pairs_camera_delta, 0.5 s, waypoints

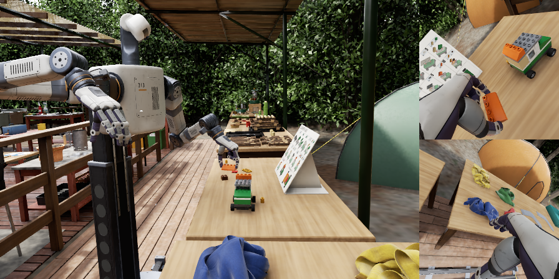R -254 0 813, 4 99 15, 88 4 -47, 96, tips 15 -12 123, 21 106 124, 4 106 125, -13 107 122, -28 104 102. L 91 118 1467, 4 99 15, -90 -3 42, 39, tips 15 -9 125, 15 -82 125, 6 -45 63, -10 -43 56, -22 -42 50. Base. Camera 468, -4 -99 -15

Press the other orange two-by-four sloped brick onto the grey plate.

R: position x=-1 y=+0 z=+0 rotation rx=+0.1 ry=+0.0 rz=-0.1 | L: position x=+43 y=-18 z=-136 rotation rx=-0.6 ry=-14.2 rz=-2.1 grip=-15 thumb thumb_x=+1 thumb_y=-21 thumb_z=-2 index index_x=+2 index_y=+21 index_z=-3 middle middle_x=+0 middle_y=+0 middle_z=+0 ring ring_x=+0 ring_y=+0 ring_z=+0 little little_x=+0 little_y=+0 little_z=+0 | base forward=+0 left=+0 turn_left=+0.0
